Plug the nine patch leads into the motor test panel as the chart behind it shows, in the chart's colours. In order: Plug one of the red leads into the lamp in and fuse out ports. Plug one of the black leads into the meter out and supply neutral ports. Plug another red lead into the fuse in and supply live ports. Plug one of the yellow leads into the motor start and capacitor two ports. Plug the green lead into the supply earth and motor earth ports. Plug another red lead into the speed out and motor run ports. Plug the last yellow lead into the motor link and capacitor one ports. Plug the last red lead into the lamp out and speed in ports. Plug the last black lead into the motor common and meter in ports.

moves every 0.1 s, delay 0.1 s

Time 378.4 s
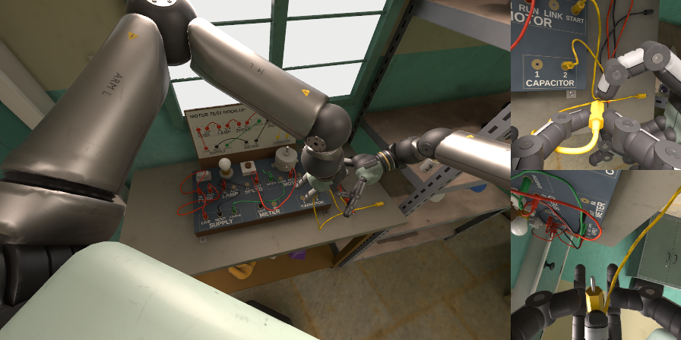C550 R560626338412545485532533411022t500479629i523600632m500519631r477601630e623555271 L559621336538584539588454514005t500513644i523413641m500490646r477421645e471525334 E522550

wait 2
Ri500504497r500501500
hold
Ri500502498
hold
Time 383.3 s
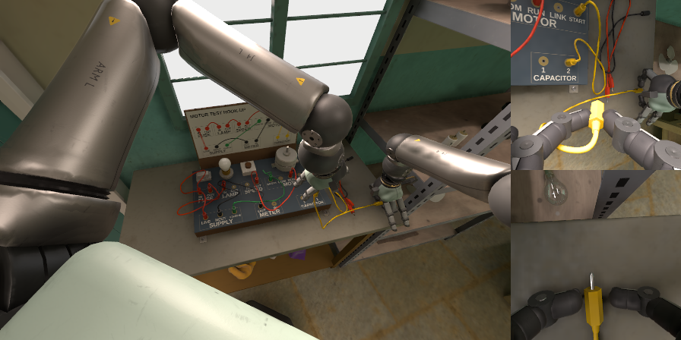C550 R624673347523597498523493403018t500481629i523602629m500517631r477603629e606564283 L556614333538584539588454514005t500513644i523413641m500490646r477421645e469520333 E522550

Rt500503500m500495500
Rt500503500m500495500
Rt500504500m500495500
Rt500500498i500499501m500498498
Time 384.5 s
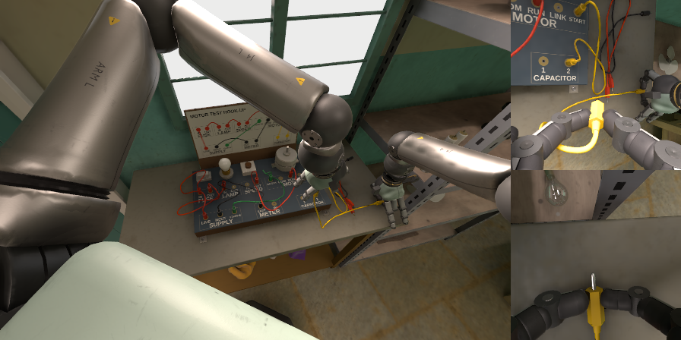C550 R624670347523597498523493403008t500485629i523590639m500511630r477593637e607562283 L556614333538584539588454514005t500513644i523413641m500490646r477421645e469520333 E522550

R499488499i500498501
R499491499
hold
Ri500497501
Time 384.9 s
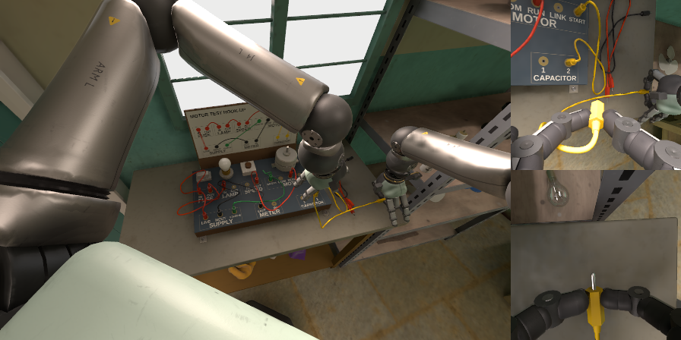C550 R624667347523597498523493403008t500485629i523588640m500511630r477591638e608560283 L556614333538584539588454514005t500513644i523413641m500490646r477421645e469520333 E522550

hold
R499497498t500503499i500499500 L499499500499499500500
R497488498i500504498r500504497 L498496506495495499500
R495478498500500502500i500507496r500506496 L497493514491490499500
R492472498499499508500i500507496r500506495 L496491521488488499500
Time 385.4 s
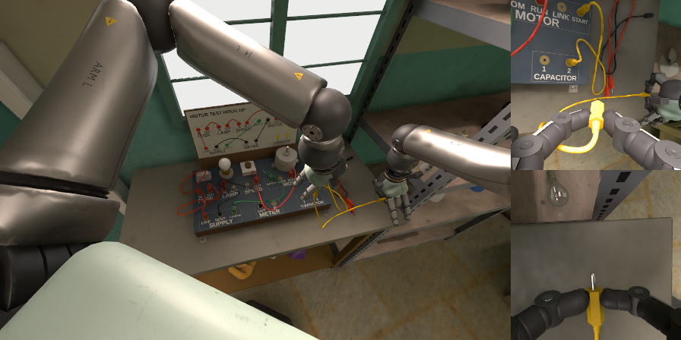C550 R623664347523597498524493403008t500485629i523588639m500511630r477592638e609559282 L555613335537586536586454521005t500513644i523413641m500490646r477421645e467520333 E522550

R488470498497498514500i500505497r500505496 L496490525488487499500
R483468497496498517500i500503498r500502498 L495490531488487500500
R477467496496498519500i500502498r500499500 L495491536488487500500
R473468496496498519500 L494495539489487501500
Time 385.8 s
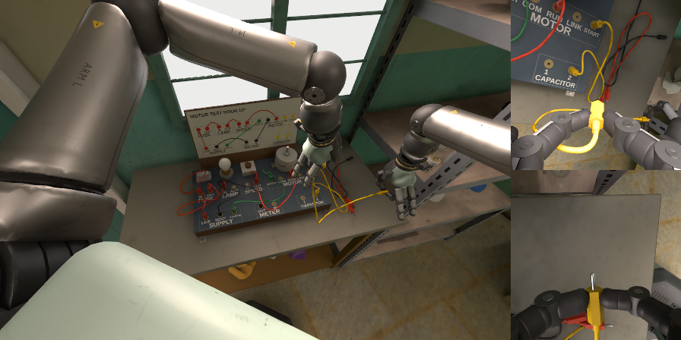C550 R617651346502600495527494404008t500485629i523594636m500511630r477597634e612552280 L554610347531591526580460545005t500513644i523413641m500490646r477421645e462522335 E522550

R470470496496498518500e494489505 L493499540490486501500
R468472494497497518500e493487504 L493506540490486501500e509510502
R467474493497497518500e494487503 L494515536490486502500
R465475494497498519500e495490504 L496524530490486502500
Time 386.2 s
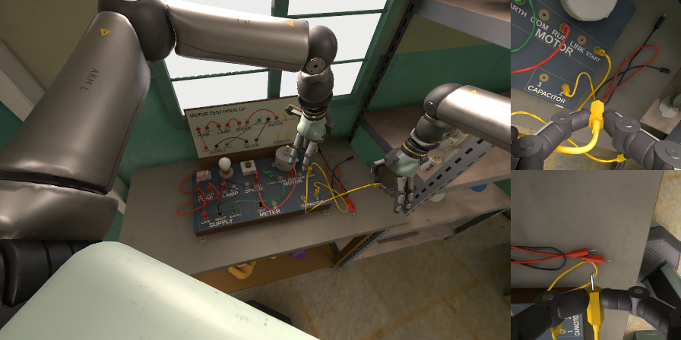C550 R604638344476596490532498405008t500485629i523595635m500511630r477595634e612546280 L551611365525595517569471567005t500513644i523413641m500490646r477421645e462525336 E522550

R465479493497498519500 L497533522490486502500
R465479494498498519500 L497537516491486503500
R464479494498498519500e497499502 L498539511491485504500
R466482493498498519500 L499536507492485504500
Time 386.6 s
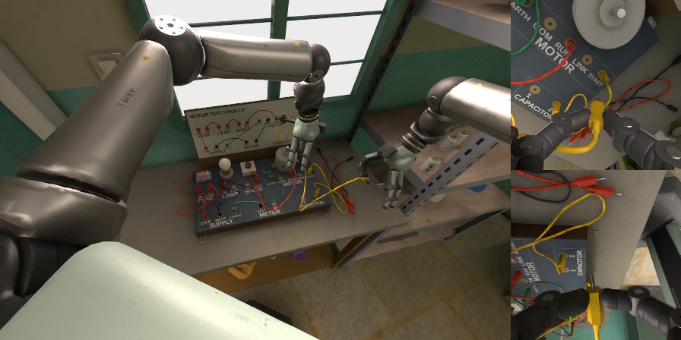C550 R586628342448584485535505406008t500485629i523596634m500511630r477596634e612542279 L550628374517598505551487585005t500513644i523413641m500490646r477421645e473537337 E522550

R469484493498498519500 L499535505492486504500
R473488494498498519500 L499531503492486504500
R476490496499499519500 L499528501492486505500
R480492496499499519500 L499524500496491503500
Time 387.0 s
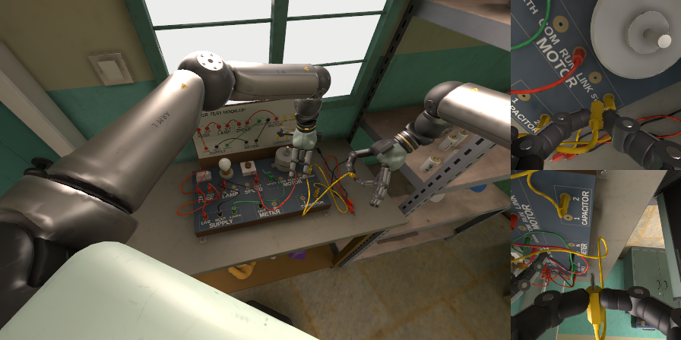C550 R576622341430569481535511407008t500485629i523596634m500511630r477596634e612544279 L550641376511599496535499594005t500513644i523413641m500490646r477421645e482546336 E522550

R484493496499499518500 L500520499499497501500
R490496497500499511500 L498511499
R495498497 L498503498
hold
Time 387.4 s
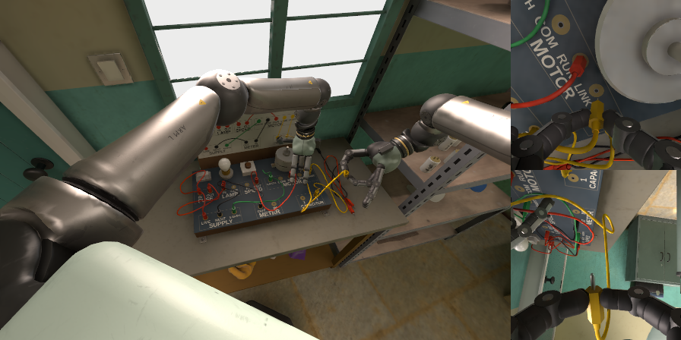C550 R570620340417553480534518408008t500485629i523596634m500511630r477596634e612549280 L550649376509599494530503595005t500513644i523413641m500490646r477421645e488553333 E522550

hold
hold
hold
L498502498500500501500
L498505498499500503500
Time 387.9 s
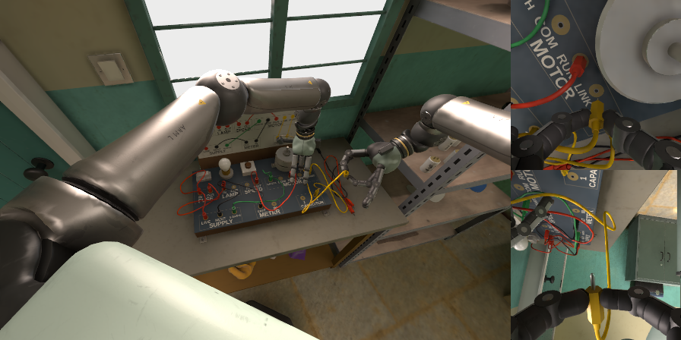C550 R570620340417553480534518408008t500485629i523596634m500511630r477596634e612549280 L550649376510599494530502595005t500513644i523413641m500490646r477421645e488553333 E522550

L499506497499500503500
L500505497500500503500
L498503498
hold
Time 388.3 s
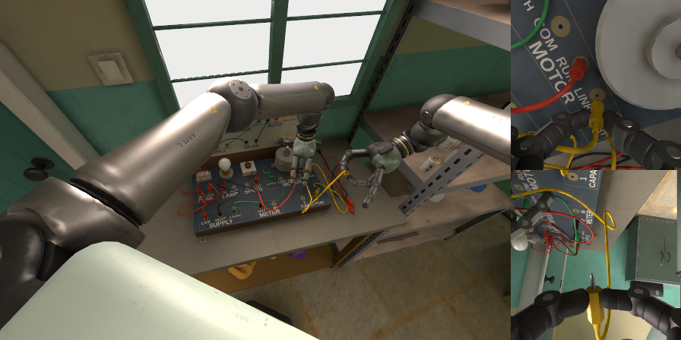C550 R570620340417553480534518408008t500485629i523596634m500511630r477596634e612549280 L550651376505600493530505595005t500513644i523413641m500490646r477421645e494556330 E522550

hold
hold
hold
hold
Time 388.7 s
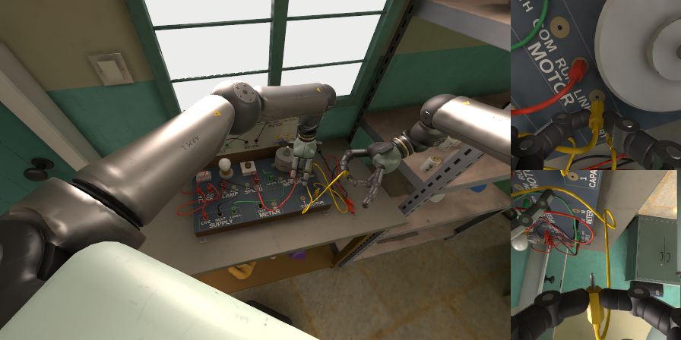C550 R570620340417553480534518408008t500485629i523596634m500511630r477596634e612549280 L550651376505600494530505595005t500513644i523413641m500490646r477421645e494556330 E522550

L498499497
L497499497
hold
hold
hold
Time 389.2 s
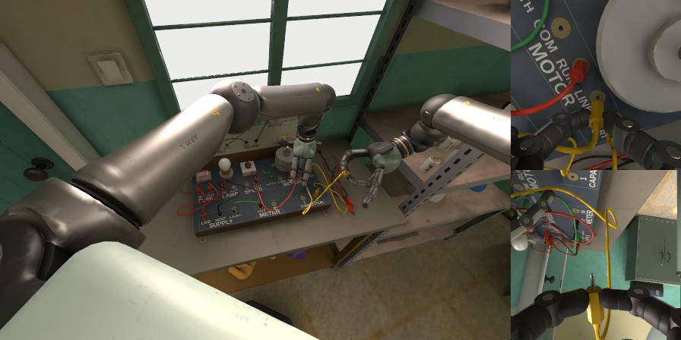C550 R570620340417553480534518408008t500485629i523596634m500511630r477596634e612549280 L550651376505600494530505595005t500513644i523413641m500490646r477421645e494556330 E522550

L498501497
L498504497
L498506497
L498506497
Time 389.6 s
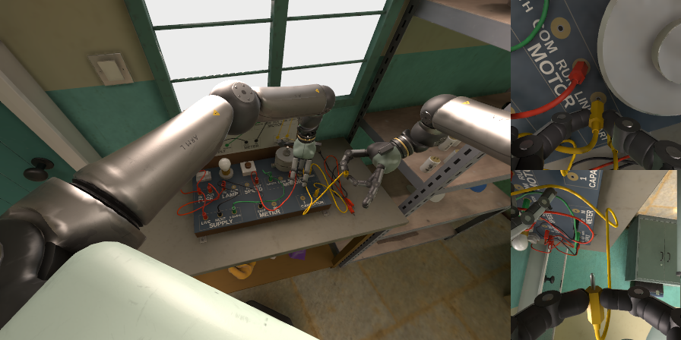C550 R570620340417553480534518408008t500485629i523596634m500511630r477596634e612549280 L550653375505600494530505595005t500513644i523413641m500490646r477421645e494556330 E522550

L498507498
L498509498
L498510497
L498510498
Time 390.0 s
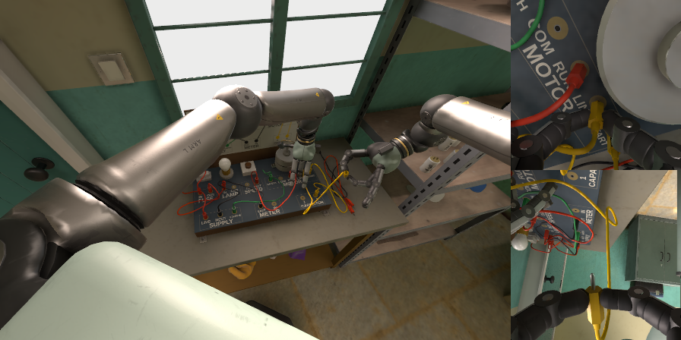C550 R570620340417553480534518408008t500485629i523596634m500511630r477596634e612549280 L550655376505600494530504595005t500512644i523413641m500490646r477421645e495558330 E522550

L497512498
L497513497
L497513497
hold
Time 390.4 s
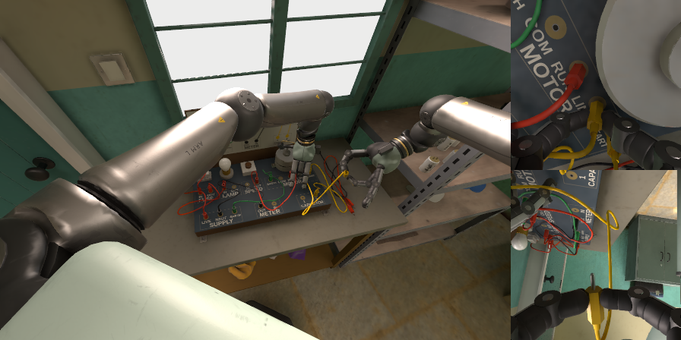C550 R570620341417553480534518408008t500485629i523596634m500511630r477596634e612550281 L550656377505600494530504595005t500512643i523413641m500489646r477421645e496559330 E522550

L498510497
hold
hold
hold
L498505497t500475486m500539474r500501500
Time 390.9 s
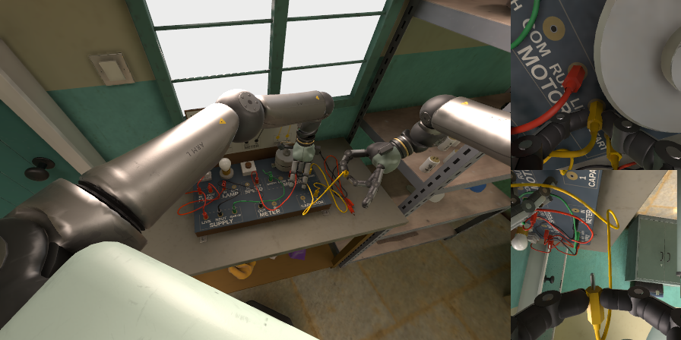C550 R570620341417553480534518408008t500485629i523596634m500511630r477596634e612550281 L550656377505600494530504595005t500512643i523413641m500489646r477421645e496560330 E522550

L498501497t500483491i500496497m500530483r500495497
L498501497t500497498i500489492m500509495r500486492
Lt500507501m500494500r500482489
Lt500509502m500491501r500482488
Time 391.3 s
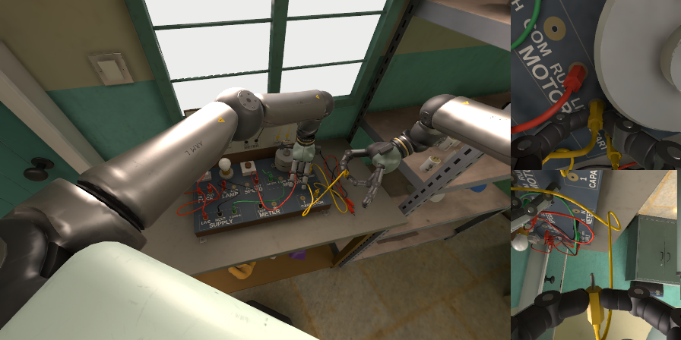C550 R570620340417553480534518408008t500485629i523596634m500511630r477596634e612549280 L550656376505600493530505595007t500513643i523408638m500488645r477413640e495559329 E522550

L498499497t500509502m500491502r500488491
L498489497t500506501i500496496m500494501r500493494
L498476496t500502500i500496496m500499500
L499465494r500497498
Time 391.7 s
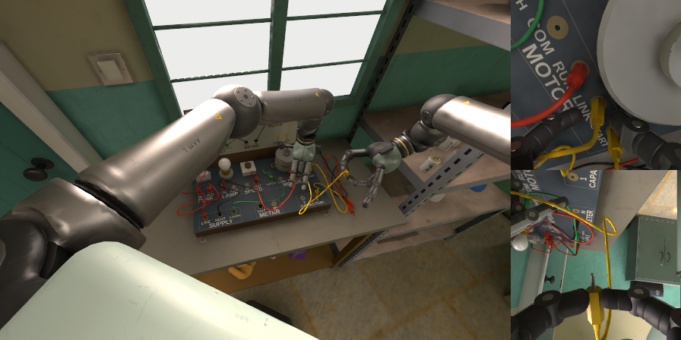C550 R570620340417553480534518408008t500485629i523596634m500511630r477596634e612549280 L550654375505600494530504595024t500522645i523402633m500480647r477400631e494558330 E522550

L500460491500501500500t500499500i500495496
L502459487501507498500r500498498
L503460483502513495500r500499499
L504462480503516494500i500497497
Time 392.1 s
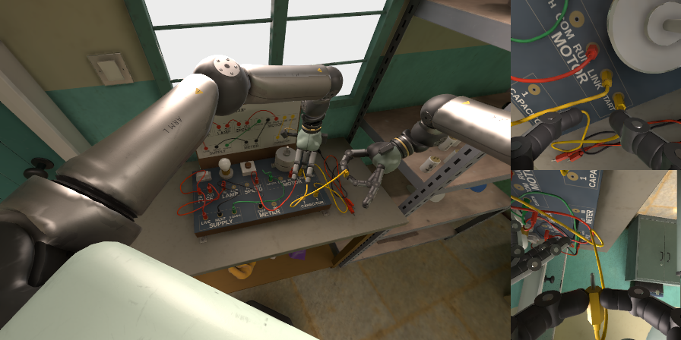C550 R570620340417553480534518408008t500485629i523596634m500511630r477596634e612549280 L551637372507600495536502593023t500521645i523400631m500481647r477398629e488547333 E522550

L505464478504516495500
L507466475504516495500i500498498
L508469473504516495500i500497497
L509470471505516495500
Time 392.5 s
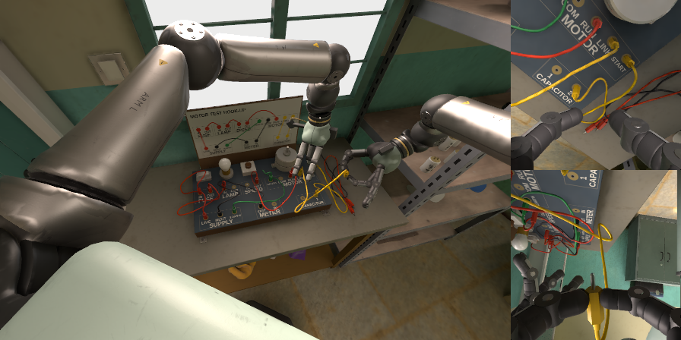C550 R570620340417553480534518408008t500485629i523596634m500511630r477596634e612549280 L555622362514599498557493582023t500521645i523400632m500481647r477397629e478536335 E522550

L509472470505516495500
L510475469505516496500e494482496
L510476469505516496500
L510479471506516496500
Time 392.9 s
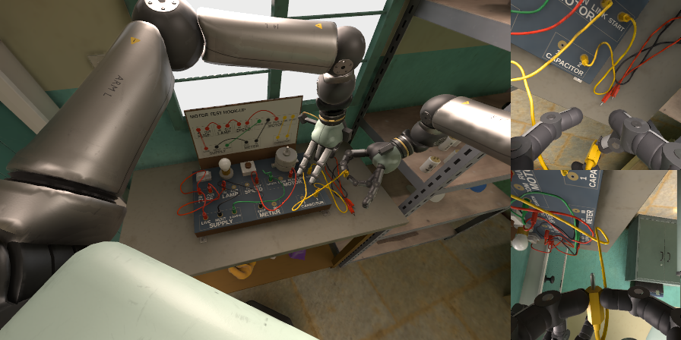C550 R570620340417553480534518408008t500485629i523596634m500511630r477596634e612549280 L559610350521598503574482564023t500521645i523400631m500481647r477397629e472527335 E522550

L510481474506516495500
L509485477506515496500
L508490480507515496500
L509496483507516496500
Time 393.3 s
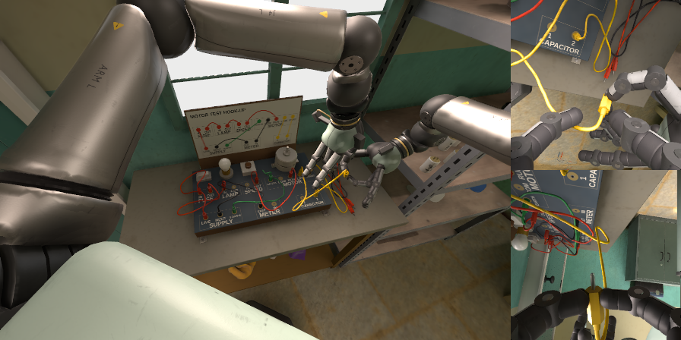C550 R570620340417553480534518408008t500485629i523596634m500511630r477596634e612549280 L565603338529596507587471540023t500521645i523400631m500481647r477397629e470521333 E522550

L507502489506514497500
L503503494504509498500
hold
L499500499
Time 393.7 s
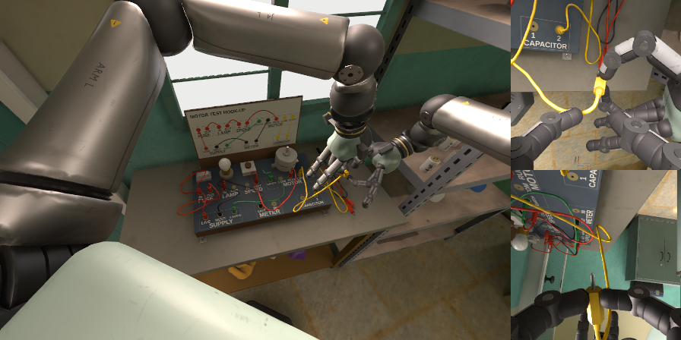C550 R570620340417553480534518408008t500485629i523596634m500511630r477596634e612549280 L567604336533594509591466526023t500521645i523400631m500481647r477397629e470521333 E522550

hold
hold
hold
L499499500
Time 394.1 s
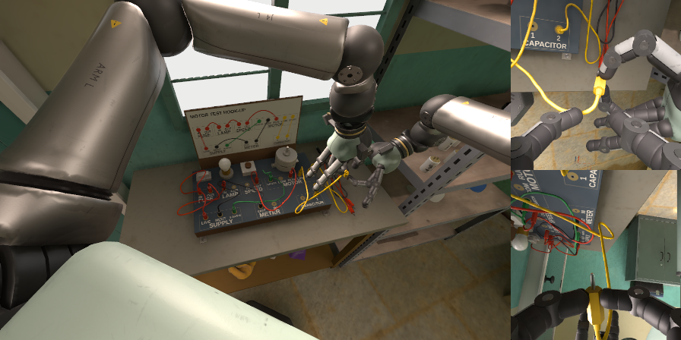C550 R570620340417553480534518408008t500485629i523596634m500511630r477596634e612549280 L567604335533594508590466526023t500521645i523400631m500481647r477397629e470521333 E522550

L500499501
hold
hold
hold
L501508499502503498500
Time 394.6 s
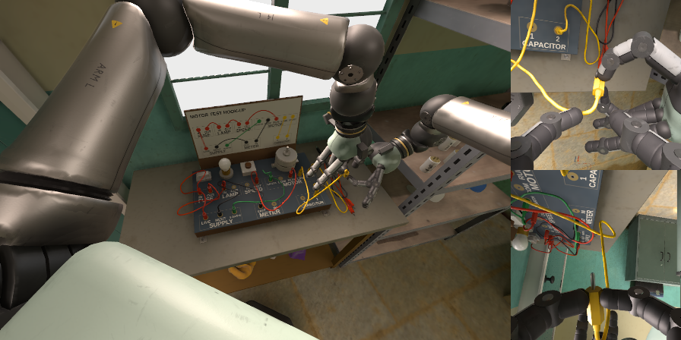C550 R570620340417553480534518408008t500485629i523596634m500511630r477596634e612549280 L567604336533594508590466526023t500521645i523400631m500481647r477397629e470521333 E522550

L503516501503505496500
L504519505
L504518508
L503514507
